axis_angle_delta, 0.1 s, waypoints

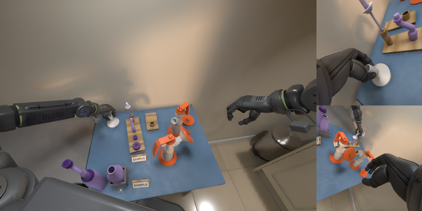R 430 -183 302, -1 3 -100, 46 89 2, 21, tips 13 23 105, 20 56 105, 5 56 105, -8 33 55, -18 33 50. L 476 390 61, 0 0 -100, -94 34 0, 17, tips 13 -24 104, 20 -53 105, 5 -54 105, -8 -34 51, -18 -33 46. Base. Camera 129 19 658, 64 16 -76, 24 -97 0

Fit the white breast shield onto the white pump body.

right position: 0.1 0.2 0.0; rotation: 0.55 0.51 -0.66 0.8; gripper: 2.7; thumb: 0.0 -0.5 0.0; index: 0.0 0.5 0.0; middle: 0.0 0.6 0.0; ring: 0.0 0.0 -0.1; little: 0.0 0.0 -0.1
left position: 0.0 0.0 0.6; gripper: 0.2; thumb: 0.1 -1.2 -0.4; index: -0.1 0.5 -0.2; middle: 0.0 0.6 -0.2; ring: 0.0 0.0 0.0; little: 0.0 0.0 0.0
base: 0.0 0.0 0.0
